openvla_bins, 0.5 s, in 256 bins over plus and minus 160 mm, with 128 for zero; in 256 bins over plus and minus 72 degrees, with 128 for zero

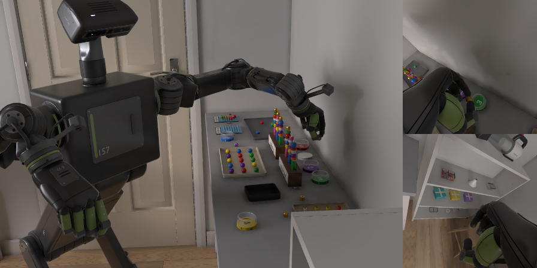R -201 178 779, 5 94 34, 82 16 -55, 13, tips 17 27 106, 18 67 107, 7 44 74, -10 40 66, -21 39 60. L 366 17 1380, 26 94 21, -51 32 -80, 2, tips 18 -34 106, 18 -59 108, 7 -44 69, -10 -41 61, -21 -40 55. Base. Camera 660, -4 -94 -34

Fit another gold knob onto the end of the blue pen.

128 128 128 128 128 128 35 128 128 128 128 128 128 128 128 128 128 128 128 128 128 128 112 98 141 129 130 129 1 128 128 128 128 128 128 128 128 128 128 128 128 128 128 128 128 128 128
